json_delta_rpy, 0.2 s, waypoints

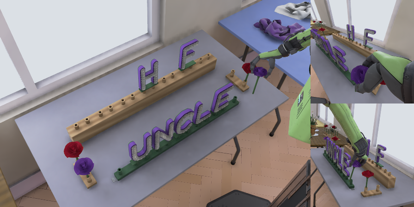R 191 -536 978, 8 48 -87, 98 -19 -2, 51, tips 15 14 124, 21 81 125, 4 80 125, -12 76 122. Base. Camera 343 617 2055, 20 -58 -79, -94 -33 1

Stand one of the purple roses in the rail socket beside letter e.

{"arm": {"position": {"x": 10.4, "y": 6.3, "z": -3.5}, "rotation": {"roll": -1.5, "pitch": -0.3, "yaw": 0.2}, "grip": 0.38, "thumb": {"thumb_x": 0.5, "thumb_y": 4.4, "thumb_z": -0.3}, "index": {"index_x": 0.2, "index_y": -3.3, "index_z": -0.1}, "middle": {"middle_x": 0.0, "middle_y": -0.9, "middle_z": -0.1}, "ring": {"ring_x": 0.0, "ring_y": 0.3, "ring_z": 0.0}}, "base": {"forward": 0.3, "left": 0.0, "turn_left": 0.0}}
